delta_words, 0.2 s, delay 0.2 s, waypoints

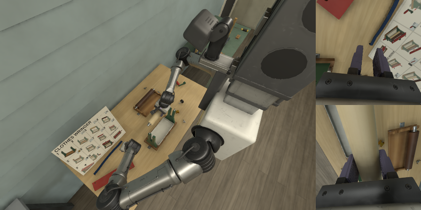R 52 957 540, -22 97 -4, -80 -16 58, 43. L -174 1045 287, -38 91 14, -86 -41 31, 24. Base. Camera 1203, 4 85 53, 100 -4 0

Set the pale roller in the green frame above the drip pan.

R right 20 down 10 near 55 tipnear 1 tipright 1 close 10 L left 6 up 1 near 10 tipaway 1 B500500500
